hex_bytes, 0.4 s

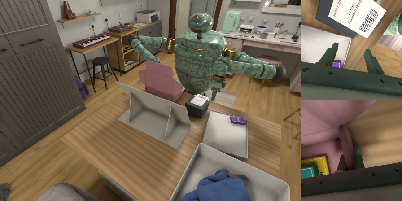R -26 706 1019, -24 90 -36, -82 0 57, 9. L 378 600 789, 0 100 1, 38 -1 92, 64. Base. Camera 727, -1 62 78, 100 2 0

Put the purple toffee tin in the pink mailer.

800800800800800800EE43866CA8567F57FB72F6B8800800800
